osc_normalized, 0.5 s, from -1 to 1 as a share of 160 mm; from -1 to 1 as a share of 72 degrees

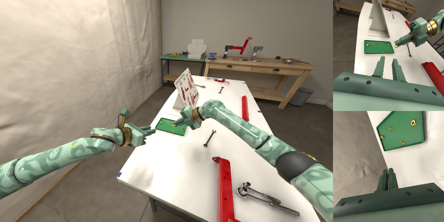R 631 -53 130, 29 69 -66, -30 -59 -75, 5. L 546 73 166, 67 -60 -44, -64 -76 7, 22. Base. Head 0 35. Camera 179 0 531, 82 0 -57, 0 -100 0

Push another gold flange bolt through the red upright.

[-0.269, -0.158, 0.204, 0.313, 0.267, -0.059, 1.00, -0.005, -0.489, 0.084, -0.118, -0.162, -0.237, 0.61, 0.000, 0.000, 0.000, 0.000, 0.000]
